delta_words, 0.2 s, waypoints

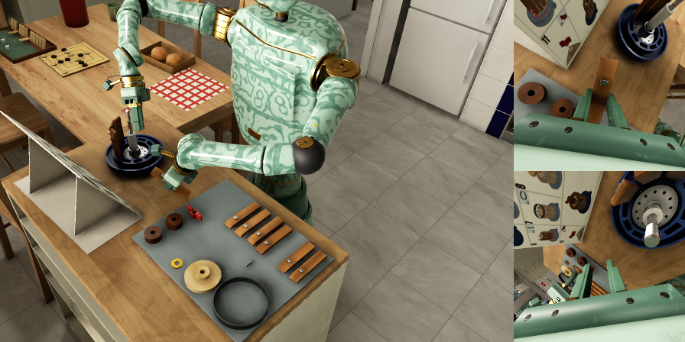R -333 839 1138, 12 86 -49, 3 49 87, 27. L -217 919 977, -40 85 35, 44 -16 89, 27. Base. Camera 1033, 2 66 75, 100 -4 0

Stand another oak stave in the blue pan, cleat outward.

R right 17 up 2 near 5 tipnear 4 ccw 7 tipleft 1 open 1 L left 4 up 8 away 22 tipaway 1 cw 8 tipleft 4 close 10 B500499500
